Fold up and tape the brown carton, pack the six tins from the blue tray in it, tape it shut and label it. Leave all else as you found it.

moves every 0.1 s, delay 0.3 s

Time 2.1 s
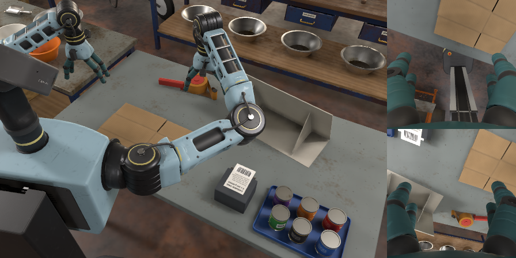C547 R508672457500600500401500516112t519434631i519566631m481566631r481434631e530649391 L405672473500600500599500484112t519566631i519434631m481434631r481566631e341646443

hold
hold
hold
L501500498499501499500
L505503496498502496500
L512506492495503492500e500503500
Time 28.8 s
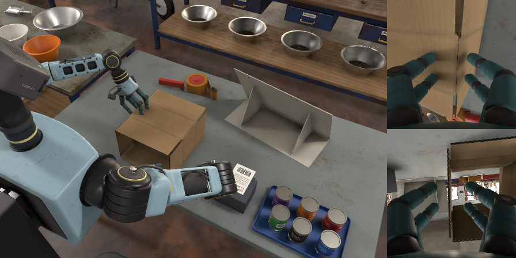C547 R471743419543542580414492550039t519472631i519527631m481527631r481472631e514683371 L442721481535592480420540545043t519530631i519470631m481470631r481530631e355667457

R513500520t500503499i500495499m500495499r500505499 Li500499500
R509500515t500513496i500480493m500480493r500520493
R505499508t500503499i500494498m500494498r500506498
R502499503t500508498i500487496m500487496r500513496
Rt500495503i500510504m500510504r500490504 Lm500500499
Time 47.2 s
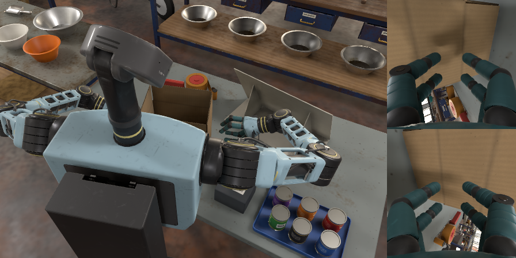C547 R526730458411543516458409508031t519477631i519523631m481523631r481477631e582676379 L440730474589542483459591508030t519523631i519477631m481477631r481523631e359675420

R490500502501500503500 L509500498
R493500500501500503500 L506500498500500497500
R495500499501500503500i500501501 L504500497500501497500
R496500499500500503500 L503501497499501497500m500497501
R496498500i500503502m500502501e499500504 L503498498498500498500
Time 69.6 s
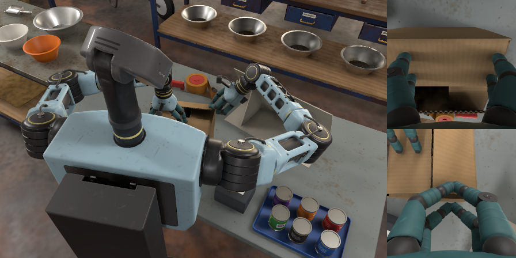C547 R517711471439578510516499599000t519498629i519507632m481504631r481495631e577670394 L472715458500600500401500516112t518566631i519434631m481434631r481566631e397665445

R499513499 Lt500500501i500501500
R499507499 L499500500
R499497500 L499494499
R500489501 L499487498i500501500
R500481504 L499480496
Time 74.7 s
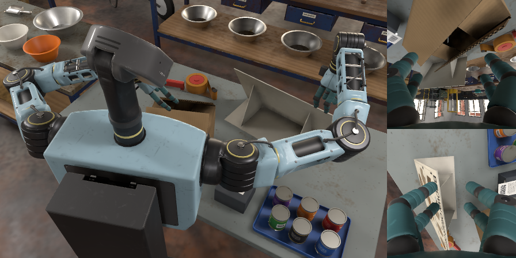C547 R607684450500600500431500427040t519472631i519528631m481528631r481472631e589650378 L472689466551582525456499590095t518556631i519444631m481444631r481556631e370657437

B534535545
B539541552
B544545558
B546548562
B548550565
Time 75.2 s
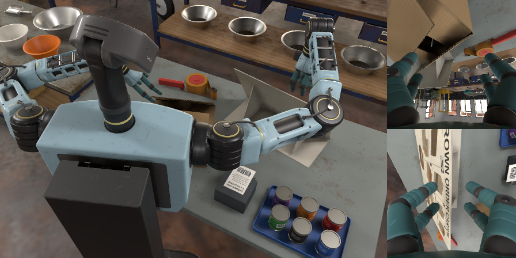C547 R588684476500600500439500421040t519472631i519528631m481528631r481472631e576650404 L452689479548582531447499585095t518556631i519444631m481444631r481556631e353657439

B548551566
B547550564
B544547560
B540542554
B535536548
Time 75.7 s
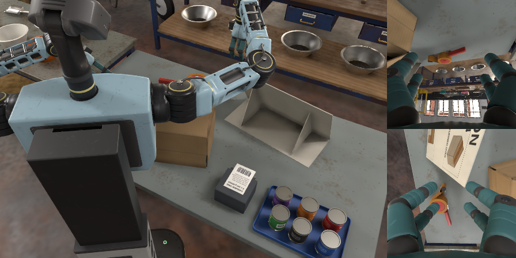C547 R536684528500600499458500409040t519472631i519528631m481528631r481472631e541650454 L403689500540582540430499571095t518556631i519444631m481444631r481556631e315657440

B530529539
B523522530
B514514519
B506506508
hold
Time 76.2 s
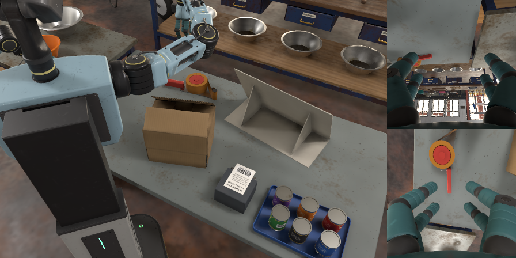C547 R483684561501600500476500403040t519472631i519528631m481528631r481472631e503650490 L358689509532582547418500557095t518556631i519444631m481444631r481556631e284657434

hold
hold
hold
hold
hold
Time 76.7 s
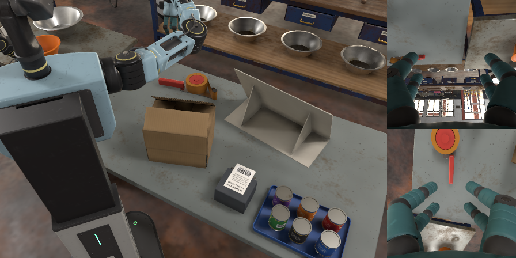C547 R475684566500600500479500402040t519472631i519528631m481528631r481472631e496650495 L351688509530582548416499554095t518556631i519444631m481444631r481556631e278657432

hold
hold
hold
hold
hold
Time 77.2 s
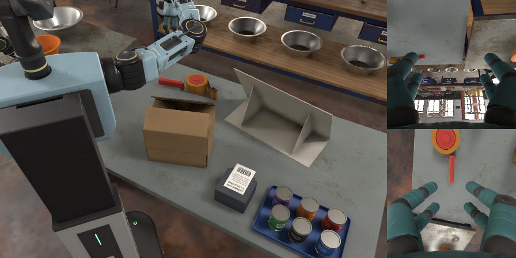C547 R474684566500600500479500402040t519472631i519528631m481528631r481472631e496650495 L350689510530582548416499554095t518556631i519444631m481444631r481556631e278657432

hold
R499521498
R500543498
R500560498
R500563498
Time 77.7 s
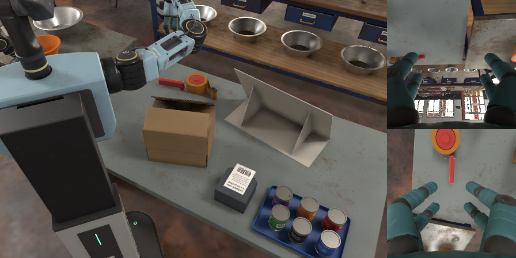C547 R474684566500600500479500402040t519472631i519528631m481528631r481472631e495650495 L351689510530582548416499554095t518556631i519444631m481444631r481556631e278657432

R500564498
R500564497501501500500
R500564498
R500560498
R500542498
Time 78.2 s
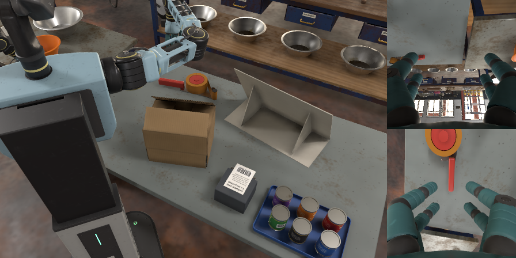C547 R474707566500600499479499402040t519472631i519528631m481528631r481472631e497656493 L351689510530582548416499554095t518556631i519444631m481444631r481556631e278657432

hold
R500505498
hold
hold
hold
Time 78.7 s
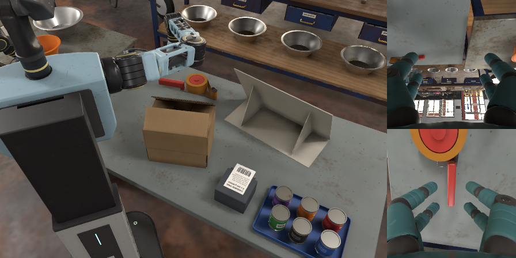C547 R474729566500600499478499402040t519472631i519528631m481528631r481472631e496663493 L351689510530582548416499554095t518556631i519444631m481444631r481556631e278657432

hold
R499498500
L499500499
hold
hold
hold
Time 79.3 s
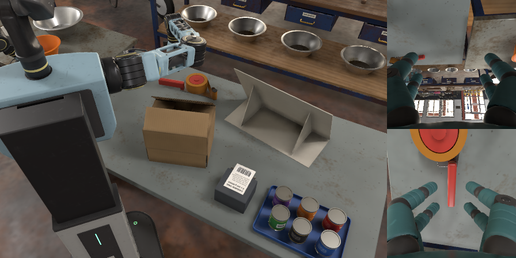C547 R474729566500600500478500402040t519472631i519528631m481528631r481472631e496663493 L351689510530582548416499554095t518556631i519444631m481444631r481556631e278657432

R497521499500501500500
R494543500500503500500e486514508
R493561499
R495563500
R497555499
R499542498
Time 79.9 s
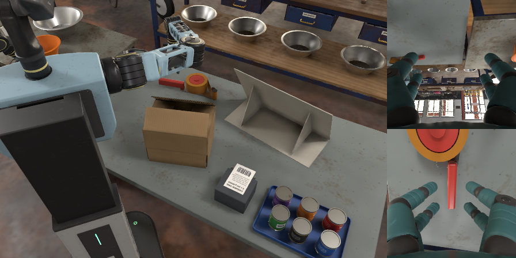C547 R474735566500600500477500403040t519472631i519528631m481528631r481472631e494665494 L351689510530582548416499554095t518556631i519444631m481444631r481556631e278657432

R500525497
R500511498
hold
hold
hold
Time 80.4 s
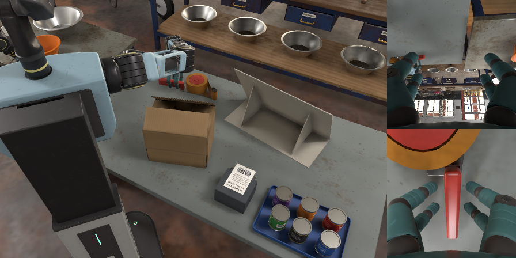C547 R473757566500600499475499403040t519472631i519528631m481528631r481472631e486673497 L351689510530582548416499554095t518556631i519444631m481444631r481556631e278657432

Rt500505500i500495500m500495500r500505500
hold
Rt500505500i500495500m500495500r500506500
Rt500505500i500495500m500495500r500506500
Rt500505500i500495500m500495500r500506500
Rt500505500i500495500m500495500r500506500
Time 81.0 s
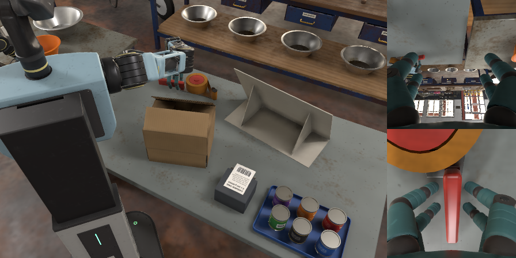C547 R473758566500600500475500403034t519476631i519525631m481525631r481475631e486674496 L350689510530582548416499554095t518556631i519444631m481444631r481556631e278657432

Rt500505500i500495500m500495500r500506500
Rt500505500i500495500m500495500r500506500
Rt500505500i500499500m500501500r500501500
Rt500508496i500486495m500487495r500514494
Rt500517492i500473487m500473487r500527486
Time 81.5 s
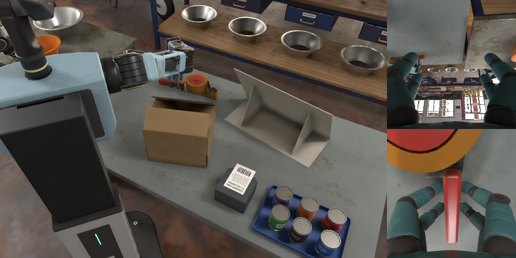C547 R473758566500600500475500403021t519483631i519519631m481519631r481483631e486674496 L350689510530582548416499554095t518556631i519444631m481444631r481556631e278657432

Rt500523487i500463478m500463479r500535478
Ri500464479m500465480r500534479
hold
Rt500521489
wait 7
R499497498
R499495498
R499490499
R499483499
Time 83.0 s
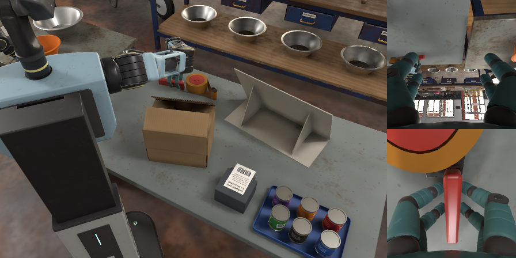C547 R473758566500600500476500403016t519486630i519517631m481517631r481486631e486674496 L351689510530582548416499554095t518556631i519444631m481444631r481556631e278657432

R500476499
R500469498
R495463500504504498500
R487461501511509496500
R479460503519514495500
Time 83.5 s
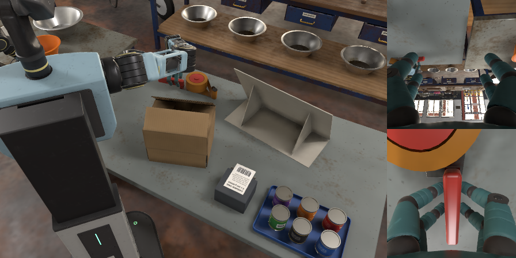C547 R472754566499600500476500403016t519486630i519517631m481517631r481486631e488672496 L351689510530582548416499554095t518556631i519444631m481444631r481556631e278657432

R475461503523516496500
R473461503524516499500
R473462503525515501500
R472462504525514504500
R472461504525512505500
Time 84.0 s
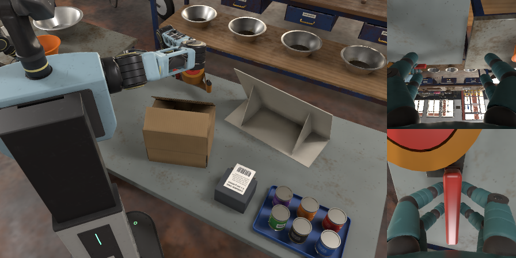C547 R467739568504598518463519409016t519486630i519517631m481517630r481485631e497665491 L351689510530582548416499554095t518556631i519444631m481444631r481556631e278657432

R472460504525511507500
R473460504525510509500
R472460504525508512500
R472460505525506513500
R472460505524504515500
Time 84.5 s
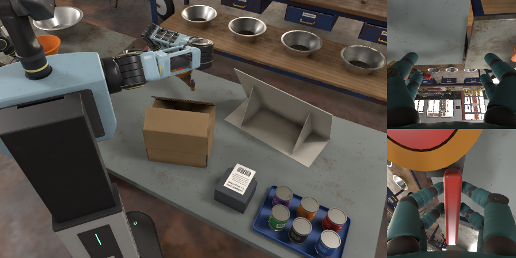C547 R455722571506585552444546431016t519486630i519517631m481517630r481485631e503661486 L351689510530582548416499554095t518556631i519444631m481444631r481556631e278657432

R472460505523502516500
R472458505522500518500
R471458505521498519500e502496499
R471457506520495520500e500498500
R471457507518492521500e500499500
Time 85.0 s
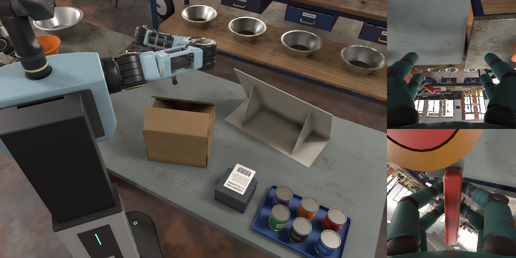C547 R443705575496561579427552456016t519486630i519517631m481517630r481485631e505660484 L351689510530582548416499554095t518556631i519444631m481444631r481556631e278657432

R471456507516490522500e500500500
R470455507513487522500
R470454507511485522500
R470454508509482521500
R469453508506480520500
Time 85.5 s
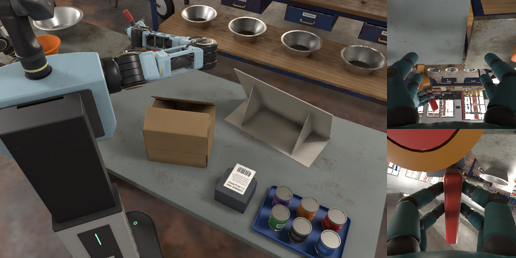C547 R432688578477534591416540464015t519486630i519517631m481517630r481485631e506659483 L351689510530582548416499554095t518556631i519444631m481444631r481556631e278657432

R469452509504479519500
R470453509501478517500
R471456508498478514500
R473457507497479512500
R476460506496481509500
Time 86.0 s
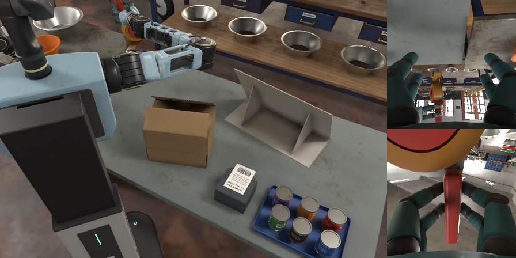C547 R416666582445508583418515445015t519486630i519517631m481517630r481485631e504660485 L351689510530582548416499554095t518556631i519444631m481444631r481556631e278657432

R480463506495483507500
R483466506494485505500e481455517
R488473505495488503500
R493484502
hold
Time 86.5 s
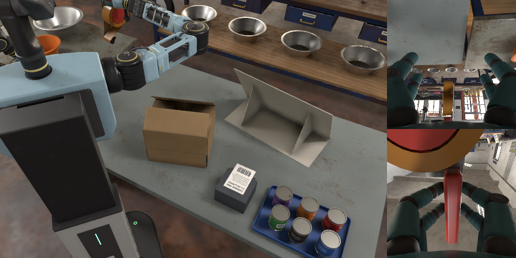C547 R403650585422499562438498422015t519486630i519517631m481517630r481485631e498648493 L350689510530582548416499554095t518556631i519444631m481444631r481556631e278657432

hold
hold
Rt500520490i500465478
hold
R499498498
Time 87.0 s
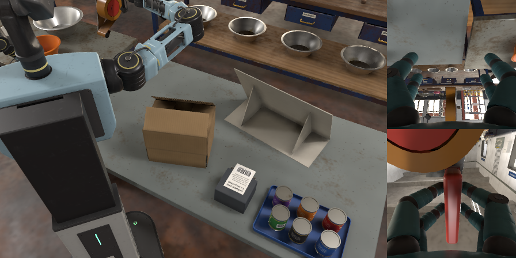C547 R400643587416500554446493416015t519486630i519517631m481517630r481485631e494639496 L350689510530582548416499554095t518556631i519444631m481444631r481556631e278657432

R499498497
hold
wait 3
B499501495
B498502487
B496504477
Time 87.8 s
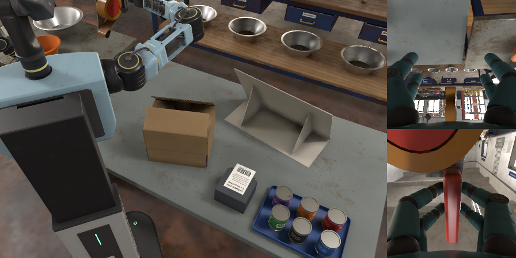C547 R400643586416500554446493416015t519486630i519517631m481517630r481485631e494639496 L350689510530582548416499554095t518556631i519444631m481444631r481556631e278657432

B495505469
B493506460
L500499498 B492508452
R500498498 B491509444
B490511437
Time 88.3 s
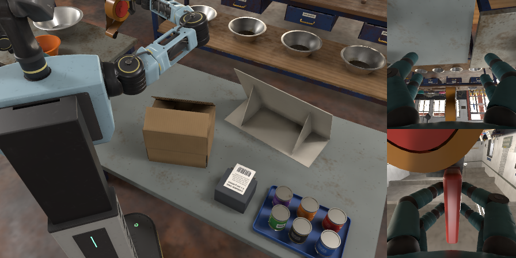C547 R412643584420500560440493420015t519486630i519517631m481517630r481485631e498640489 L357689511534582546420499560095t518556631i519444631m481444631r481556631e279657437

B489511431
B488513426
B488513422
B487514419
B487514416
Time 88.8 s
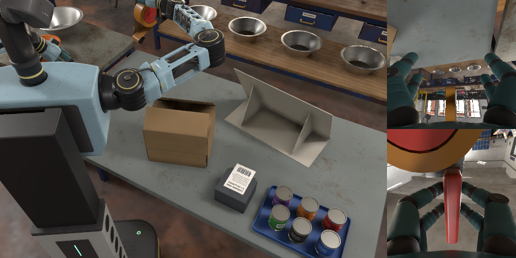C547 R447643571435500576424493435015t519486630i519517631m481517630r481485631e510639461 L377689512543582537435499576095t518556631i519444631m481444631r481556631e285657456

B486515414
B486515413
B486515414
B487514415
B487514418
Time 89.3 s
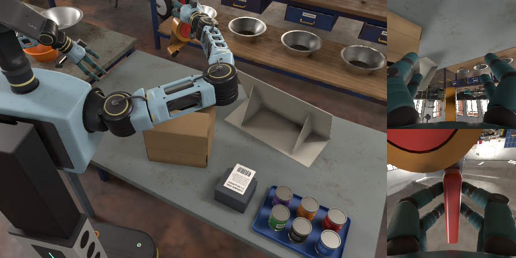C547 R488643542460500592409493460015t519486630i519517631m481517630r481485631e516639419 L405689506552582523460499592095t518556631i519444631m481444631r481556631e299657479

B488513421
B488513425
B489512430
B490510437
B491509444
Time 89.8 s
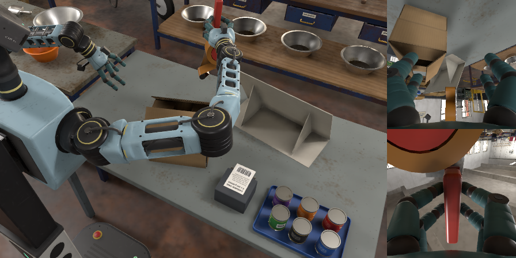C547 R519643502489500599401493489015t519486630i519517631m481517630r481485631e509639376 L428689492556582507489499599095t518556631i519444631m481444631r481556631e320657498

B492508451
B493507459
B495505467
B496504476
B497502485
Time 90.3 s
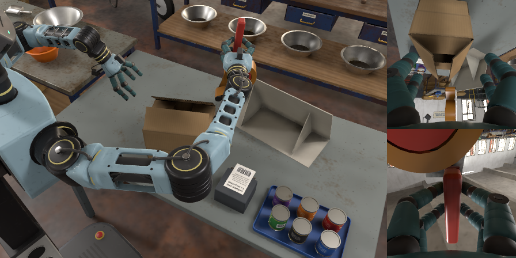C547 R533643469510500600401493510015t519486630i519517631m481517630r481485631e496639346 L442689478557582495510499599095t518556631i519444631m481444631r481556631e338657507

hold
hold
hold
hold
hold
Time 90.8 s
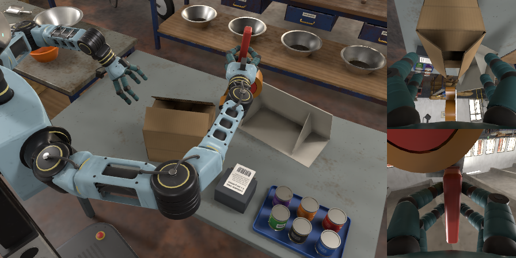C547 R535643459516500599402493516015t519486630i519517631m481517630r481485631e490639336 L446689474556582491516499599095t518556631i519444631m481444631r481556631e345657509

hold
R499512496
R501527494
R502540491
R503539491
R501527493500501500500
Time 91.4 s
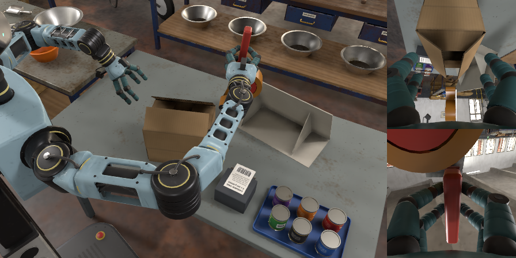C547 R535644459516500599402493516015t519486630i519517631m481517630r481485631e490640336 L445689474556582491516499599095t518556631i519444631m481444631r481556631e345657509

R499513496
hold
hold
hold
hold
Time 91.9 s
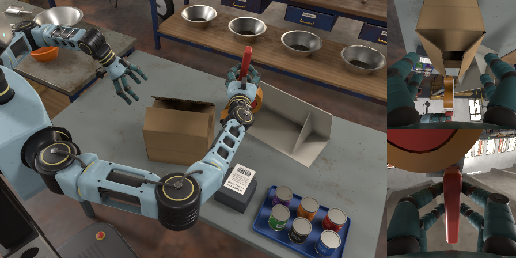C547 R537658456516500599402492516015t519486630i519517631m481517630r481485631e490648335 L446689474556582491516499599095t518556631i519444631m481444631r481556631e345657509

R498498500e500504503
Re500509502
Re499514501
Re499517501
Re499517502
